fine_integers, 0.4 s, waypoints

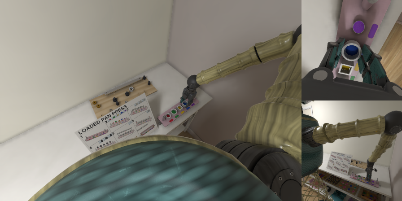R 548 -473 51, 1 0 -100, -96 -28 -1, 45. Base. Head -20 54. Camera 119 -26 853, 55 -20 -81, -34 -94 0
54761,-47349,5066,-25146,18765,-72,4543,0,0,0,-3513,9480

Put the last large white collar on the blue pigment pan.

54761,-47349,4466,-25118,18828,-141,3969,-4,1,-2,-3527,9471
